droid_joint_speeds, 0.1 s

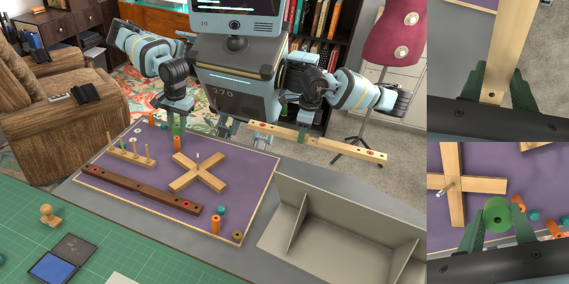R joints 152 21 -106 96 -61 84 72, 481 -64 161, 0 -1 -100, -4 -100 1, 34. L joints 132 81 -75 140 112 -106 -27, 314 330 134, 0 0 -100, -100 -1 0, 33. Torso joints 355. Base. Camera 1235 411 798, -71 -32 -62, -42 91 1

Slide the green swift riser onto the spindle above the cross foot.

[-0.10, -0.76, 0.15, -1.05, 0.11, 0.30, -0.30, 1.00, 0.00, -0.01, 0.00, 0.00, 0.00, 0.00, 0.01, 0.78, 0.000, 0.000, 0.000, 0.00]
